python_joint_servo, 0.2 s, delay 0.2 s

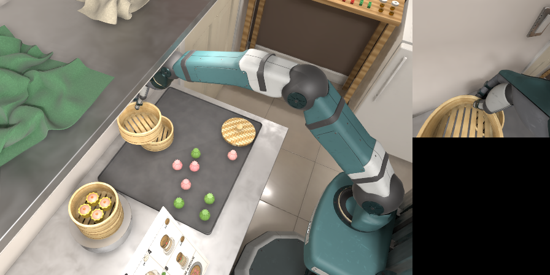R joints 1 45 68 34 57, 788 26 229, 15 50 -85, 68 -68 -28, 0, tips 15 41 124, 21 55 125, 4 57 125. Torso joints 691. Base. Camera 300 545 1016, 24 -54 -81, -87 -49 7
arm.servo_j([0.015, 0.788, 1.190, 0.600, 0.991])
arm.gripper.move(0.000)
arm.move_thumb(0.015, 0.041, 0.124)
arm.move_index(0.021, 0.055, 0.125)
arm.move_middle(0.004, 0.057, 0.125)
torso.move(0.691)
base.move(0.000, 0.000, 0.000)

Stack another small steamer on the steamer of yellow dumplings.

arm.servo_j([-0.128, 0.788, 1.146, 0.646, 0.994])
arm.move_thumb(0.017, 0.056, 0.119)
arm.move_index(0.020, 0.046, 0.121)
arm.move_middle(0.004, 0.052, 0.122)
